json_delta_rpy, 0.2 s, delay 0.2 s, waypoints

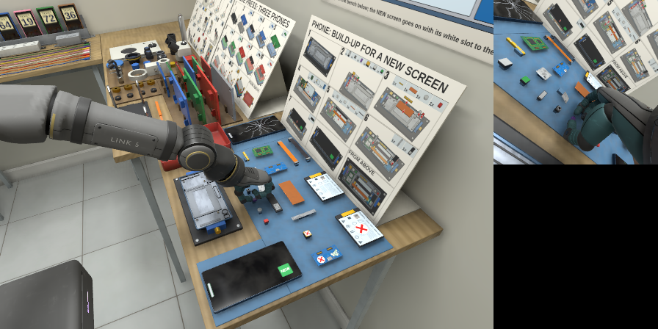R 536 192 7, 0 -1 -100, 99 -10 0, 4, tips 15 27 91, 15 52 92, 5 36 62. Base. Camera 366 -216 508, 26 70 -66, 92 -39 -5

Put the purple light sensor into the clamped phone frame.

{"arm": {"position": {"x": 0.0, "y": 0.0, "z": 0.1}, "grip": 0.00, "thumb": {"thumb_x": 0.0, "thumb_y": 4.0, "thumb_z": -1.0}, "index": {"index_x": 0.1, "index_y": -2.3, "index_z": -0.5}, "middle": {"middle_x": 0.0, "middle_y": 0.0, "middle_z": 0.1}}, "base": {"forward": 0.2, "left": -0.1, "turn_left": 0.0}}
